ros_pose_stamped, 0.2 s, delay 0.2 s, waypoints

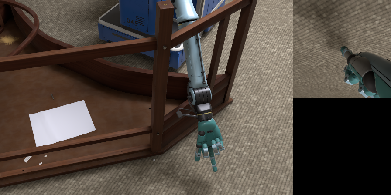R 921 692 198, 82 57 -7, -22 18 -96, 0, tips 66 124 88, 24 50 75, 5 183 121, -12 45 70, -28 44 65. Camera 1666 823 1287, -60 -34 -72, -51 86 2
pose: {position: {x: 0.9208, y: 0.6922, z: 0.1977}, orientation: {x: -0.597, y: 0.426, z: -0.227, w: 0.641}}
gripper: {position: 0.0000}
thumb: {thumb_x: 0.0660, thumb_y: 0.1240, thumb_z: 0.0880}
index: {index_x: 0.0244, index_y: 0.0499, index_z: 0.0755}
middle: {middle_x: 0.0052, middle_y: 0.1825, middle_z: 0.1211}
ring: {ring_x: -0.0117, ring_y: 0.0446, ring_z: 0.0702}
little: {little_x: -0.0283, little_y: 0.0440, little_z: 0.0647}

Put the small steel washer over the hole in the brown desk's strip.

pose: {position: {x: 0.9232, y: 0.6881, z: 0.1877}, orientation: {x: -0.628, y: 0.424, z: -0.225, w: 0.612}}
thumb: {thumb_x: 0.0659, thumb_y: 0.1241, thumb_z: 0.0881}
index: {index_x: 0.0245, index_y: 0.0499, index_z: 0.0754}
middle: {middle_x: 0.0052, middle_y: 0.1830, middle_z: 0.1213}
ring: {ring_x: -0.0116, ring_y: 0.0441, ring_z: 0.0702}
little: {little_x: -0.0282, little_y: 0.0433, little_z: 0.0653}
